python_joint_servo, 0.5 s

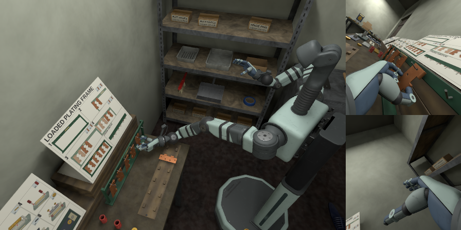R joints 119 69 23 132 -64 12 -35, 479 -177 335, 38 91 17, 83 -41 37, 81, tips 13 -10 103, 18 89 104, 3 90 105, -11 90 102. L joints 76 2 -13 43 74 12 145, 608 510 100, 84 54 5, 54 -84 -10, 22, tips 14 -15 91, 14 -63 92, 5 -38 53, -8 -36 48. Torso joints 720. Base. Camera -70 869 1103, 50 -47 -73, -68 -73 -1
right.servo_j([2.072, 1.204, 0.407, 2.300, -1.122, 0.205, -0.618])
right.gripper.move(0.081)
right.move_thumb(0.013, -0.010, 0.103)
right.move_index(0.018, 0.089, 0.104)
right.move_middle(0.003, 0.090, 0.105)
right.move_ring(-0.011, 0.090, 0.102)
left.servo_j([1.335, 0.037, -0.227, 0.745, 1.284, 0.216, 2.537])
left.gripper.move(0.022)
left.move_thumb(0.014, -0.015, 0.091)
left.move_index(0.014, -0.063, 0.092)
left.move_middle(0.005, -0.038, 0.053)
left.move_ring(-0.008, -0.036, 0.048)
torso.move(0.720)
base.move(0.000, 0.000, 0.000)

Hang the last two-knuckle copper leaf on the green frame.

left.servo_j([1.333, 0.037, -0.227, 0.743, 1.283, 0.215, 2.536])
left.gripper.move(0.036)
left.move_thumb(0.013, -0.005, 0.093)
left.move_index(0.012, -0.073, 0.094)
left.move_middle(0.005, -0.036, 0.062)
left.move_ring(-0.008, -0.034, 0.055)
